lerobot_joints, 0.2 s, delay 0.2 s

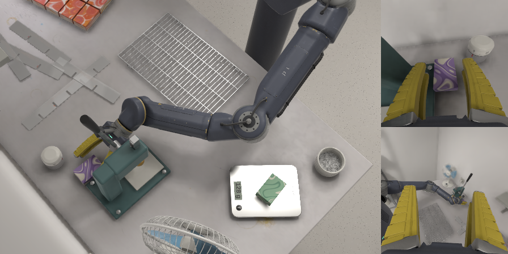R joints 93 41 -22 120 -99 91 -6, 407 -120 647, 31 91 -28, 95 -31 3, 110. L joints 68 25 -84 73 26 -68 -77, 879 205 45, 88 16 -45, 18 -98 0, 77. Camera 899 764 1488, -23 -32 -92, -85 52 3
{"right_j1.pos": 93.4, "right_j2.pos": 40.6, "right_j3.pos": -22.0, "right_j4.pos": 119.8, "right_j5.pos": -99.5, "right_j6.pos": 91.4, "right_j7.pos": -5.9, "right_grip.pos": 100, "left_j1.pos": 67.5, "left_j2.pos": 25.4, "left_j3.pos": -83.9, "left_j4.pos": 73.4, "left_j5.pos": 26.4, "left_j6.pos": -68.5, "left_j7.pos": -77.1, "left_grip.pos": 70}

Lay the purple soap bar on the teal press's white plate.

{"right_j1.pos": 93.3, "right_j2.pos": 40.6, "right_j3.pos": -22.0, "right_j4.pos": 119.7, "right_j5.pos": -99.4, "right_j6.pos": 91.4, "right_j7.pos": -6.0, "right_grip.pos": 100, "left_j1.pos": 67.8, "left_j2.pos": 24.3, "left_j3.pos": -84.3, "left_j4.pos": 69.9, "left_j5.pos": 25.7, "left_j6.pos": -65.4, "left_j7.pos": -78.2, "left_grip.pos": 70}
